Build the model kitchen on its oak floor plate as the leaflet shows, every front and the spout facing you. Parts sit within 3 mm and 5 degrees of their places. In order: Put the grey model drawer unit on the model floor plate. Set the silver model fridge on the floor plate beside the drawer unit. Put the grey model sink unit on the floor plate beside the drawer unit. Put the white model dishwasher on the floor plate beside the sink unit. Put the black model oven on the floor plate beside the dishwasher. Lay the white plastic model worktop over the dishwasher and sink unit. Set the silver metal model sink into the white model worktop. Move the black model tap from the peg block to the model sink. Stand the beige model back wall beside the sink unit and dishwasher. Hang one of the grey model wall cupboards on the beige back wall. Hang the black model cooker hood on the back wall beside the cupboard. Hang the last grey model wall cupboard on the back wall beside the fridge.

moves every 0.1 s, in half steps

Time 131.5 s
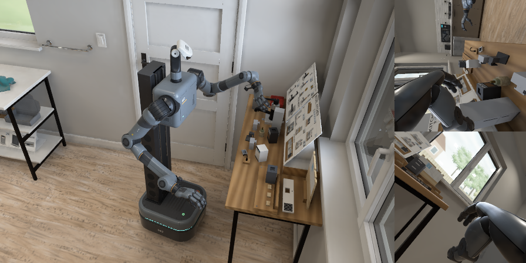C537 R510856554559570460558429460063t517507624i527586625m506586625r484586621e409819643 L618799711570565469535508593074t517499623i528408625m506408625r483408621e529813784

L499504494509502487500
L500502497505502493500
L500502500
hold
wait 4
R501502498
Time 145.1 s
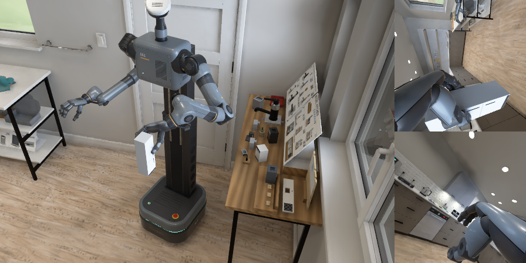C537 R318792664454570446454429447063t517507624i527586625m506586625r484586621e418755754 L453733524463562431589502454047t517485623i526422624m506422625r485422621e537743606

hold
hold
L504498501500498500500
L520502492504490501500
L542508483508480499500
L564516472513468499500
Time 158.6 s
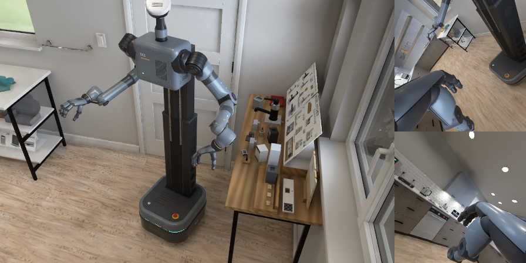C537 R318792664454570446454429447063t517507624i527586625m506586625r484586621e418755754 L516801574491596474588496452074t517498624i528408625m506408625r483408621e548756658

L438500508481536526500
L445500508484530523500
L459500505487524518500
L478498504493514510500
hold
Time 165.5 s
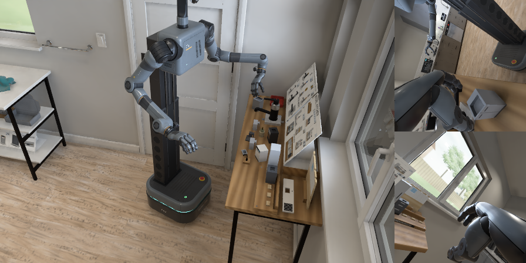C537 R498792592552570452551429452063t517507624i527586625m506586625r484586621e412755696 L617814779531588465572502570074t517498624i528408625m506408625r483408621e536758814

hold
hold
hold
L498528499500498500500
L496554499
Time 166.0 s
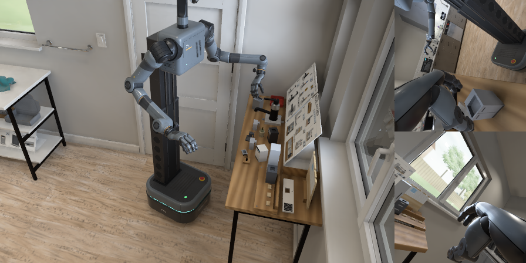C537 R498792592552570452551429452063t517507624i527586625m506586625r484586621e412755696 L617816779531588465571502570074t517498624i528408625m506408625r483408621e536758814

L496560499500498497500
L497554500
L499550502
L500540500
L500522500
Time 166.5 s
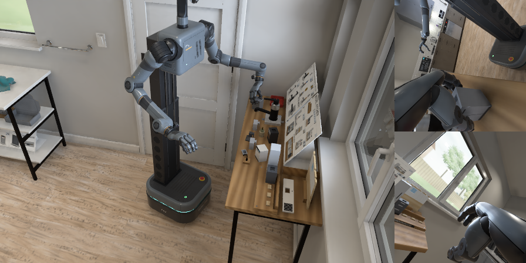C537 R498792592552570452551429452063t517507624i527586625m506586625r484586621e412755696 L616831779532588465571502571074t517498624i528408625m506408625r483408621e538760810

hold
hold
Li500501500m500503500r500503500
Lt500498500i500503500m500505500r500505500
Lr500505500
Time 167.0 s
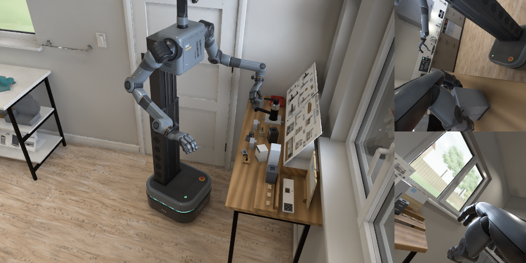C537 R498792592552570452551429452063t517507624i527586625m506586625r484586621e412755696 L616831779533588466571501571070t517498624i527410625m506412625r484412621e538760810

Lt500498500i500503500m500505500r500505500
Lt500498500i500503500m500505500r500505500
Lt500498500i500504500m500505500r500505500
Lt500498500m500505500r500505500
Lt500498500i500504500m500505500r500505500
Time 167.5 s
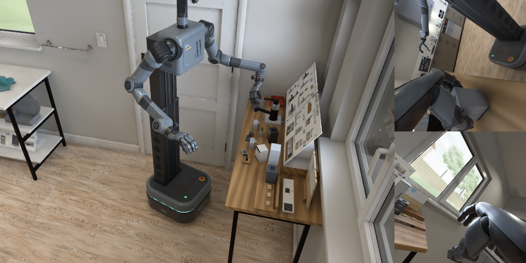C537 R498792592552570452551429452063t517507624i527586625m506586625r484586621e412755696 L616831779533588466571501571062t517495624i527415625m506419625r484419621e538760810

Lt500498500i500504500m500505500r500505500
Lt500497500i500504500m500506500r500505500
Li500504500m500506500r500505500
Lt500497500i500505500m500502500r500505500
Lt500497500i500505500m500499500r500505500
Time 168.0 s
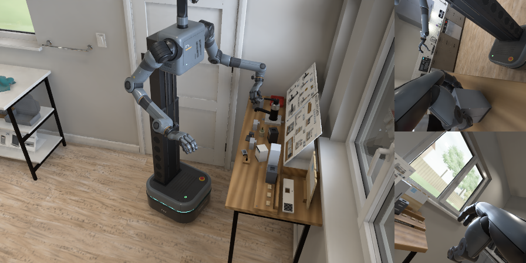C537 R498792592552570452551429452063t517507624i527586625m506586625r484586621e412755696 L616831779533588466571501571052t517492624i526421625m506425625r485426621e538760810

Lt500497500i500505500r500505500
Lt500502500i499506500r500499500
Li499506500r500499500
Lt500497499i500502499m500502499r500501500
Lt501486499i500505499m500504499
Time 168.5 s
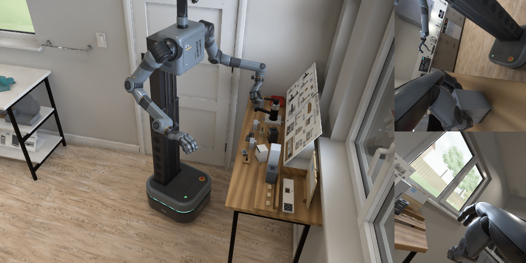C537 R498792592552570452551429452063t517507624i527586625m506586625r484586621e412755696 L616832779533588466571501571051t517493624i526426625m506424625r485427621e538760810

Lt501478498i499508498m500506498r500503499
L500500500t501478498i499511498m500506499r500504499
Lt501477497i499514497m500507499
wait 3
L500474500502500501500
L497448500503498502500
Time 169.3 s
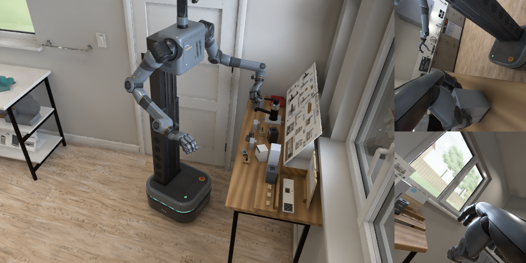C537 R498792592552570452551429452063t517507624i527586625m506586625r484586621e412755696 L616830779532588466571501571047t517490624i526426625m506427625r485427621e537760811

L490442503508492506500
L485452504515488510500
L481466506521486515500
L478478507524484517500
L478484507527480517500
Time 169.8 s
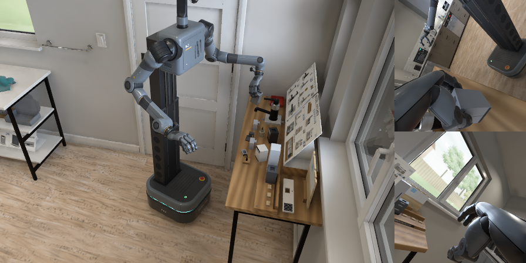C537 R498792592552570452551429452063t517507624i527586625m506586625r484586621e412755696 L612819781526595484563497578047t517490624i526427625m506427625r485427621e532758815

L477488508527480517500e489502502
L478488507527480517500
L478488507527478514500
L479488505528478512500
L479490505529476511500
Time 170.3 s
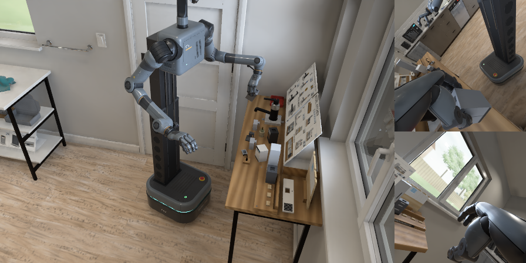C537 R498792592552570452551429452063t517507624i527586625m506586625r484586621e412755696 L605816784512598513547483586047t517490624i526426625m506427625r485427621e530758816

L483490503529476508500
L483490503527474507500
L484490501525474506500
L486490500525474503500
L487490498524472500500
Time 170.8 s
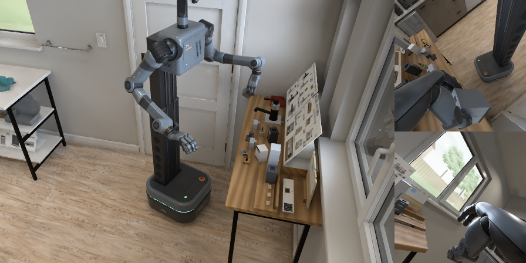C537 R498792592552570452551429452063t517507624i527586625m506586625r484586621e412755696 L601813786500592539528463589047t517490624i526426625m506427625r485427621e528759816

L488490496526472499500
L487490494525472496500
L490490493523470495500
L489490492522470493500
L490490490521470491500e492510484
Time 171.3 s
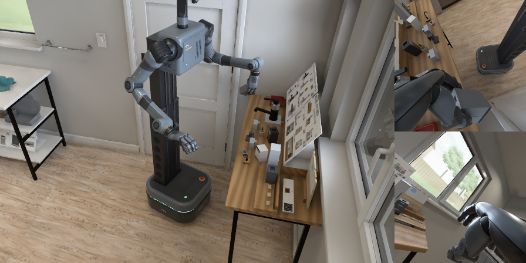C537 R498792592552570452551429452063t517507624i527586625m506586625r484586621e412755696 L597810785490581557502443582047t517490624i526426625m506427625r485427621e527760814

L493490490521470488500e491512481
L495490487519470487500
L496490485518470486500
L494490484516470484500
L496490482514470483500
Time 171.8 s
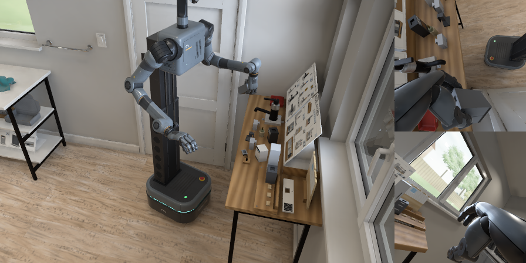C537 R498792592552570452551429452063t517507624i527586625m506586625r484586621e412755696 L596808782482572567472431567047t517490624i526426625m506427625r485427621e524763810

L496490482513470482500
L497488480511472478500
L498488482511472478500m500507498
L499490480508472479500
L499490477506470477500
